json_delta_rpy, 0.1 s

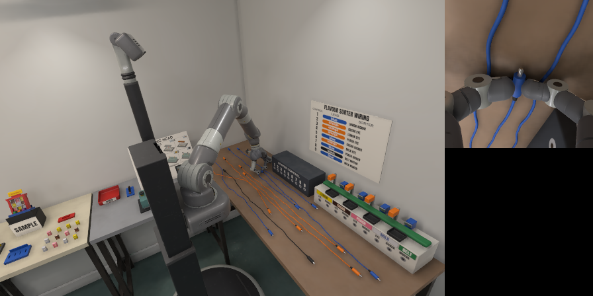R 593 313 5, 7 -16 -98, 98 18 4, 6, tips 0 -17 158, 30 120 161, 0 13 159, -30 119 162. Base. Camera -148 -779 882, 36 82 -45, 88 -46 -14

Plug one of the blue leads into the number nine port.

{"arm": {"position": {"x": 0.3, "y": 7.4, "z": 3.7}, "grip": 0.00, "thumb": {"thumb_x": 0.0, "thumb_y": 1.1, "thumb_z": -0.6}, "index": {"index_x": 0.0, "index_y": -2.4, "index_z": 1.6}, "middle": {"middle_x": 0.0, "middle_y": -1.2, "middle_z": -0.2}, "ring": {"ring_x": 0.0, "ring_y": -2.7, "ring_z": 1.9}}}
